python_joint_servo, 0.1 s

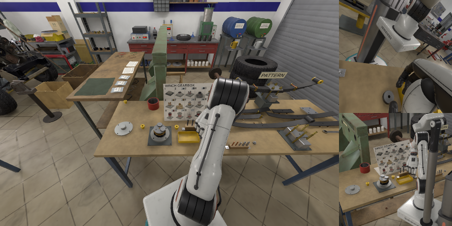R joints 48 33 95 -26 107 156, 363 -319 33, 1 0 -100, -49 87 -1, 23, tips 23 35 154, 24 98 156, 8 62 105, -14 57 94, -31 55 85. Torso joints 508. Base. Camera 16 120 720, 66 -31 -69, -42 -91 0
arm.servo_j([0.833, 0.569, 1.661, -0.460, 1.867, 2.720])
arm.gripper.move(0.023)
arm.move_thumb(0.023, 0.035, 0.154)
arm.move_index(0.024, 0.098, 0.156)
arm.move_middle(0.008, 0.062, 0.105)
arm.move_ring(-0.014, 0.057, 0.094)
arm.move_little(-0.031, 0.055, 0.085)
torso.move(0.508)
base.move(0.000, 0.000, 0.000)

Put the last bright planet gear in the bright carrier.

arm.servo_j([0.837, 0.596, 1.675, -0.433, 1.807, 2.740])
arm.gripper.move(0.024)
arm.move_little(-0.030, 0.055, 0.085)
